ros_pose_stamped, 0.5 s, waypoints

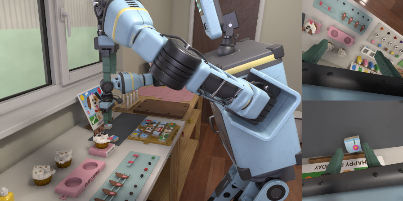R 621 -361 47, 0 -1 -100, 22 98 -1, 46. L 504 202 437, 0 0 -100, 0 100 0, 110. Base. Camera 365 1017 605, 1 -95 -30, -100 -1 2
right_pose: {position: {x: 0.6209, y: -0.3610, z: 0.0468}, orientation: {x: -0.110, y: -0.994, z: 0.006, w: 0.001}}
right_gripper: {position: 0.0463}
left_pose: {position: {x: 0.5037, y: 0.2024, z: 0.4369}, orientation: {x: 0.000, y: 1.000, z: -0.001, w: 0.001}}
left_gripper: {position: 0.1100}
base: {forward: 0.0000, left: 0.0000, turn_left: 0.000}

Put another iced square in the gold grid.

right_pose: {position: {x: 0.6214, y: -0.3609, z: 0.0200}, orientation: {x: -0.114, y: -0.993, z: 0.006, w: 0.002}}
right_gripper: {position: 0.0402}
left_pose: {position: {x: 0.5039, y: 0.2026, z: 0.4367}, orientation: {x: 0.000, y: 1.000, z: -0.001, w: 0.001}}
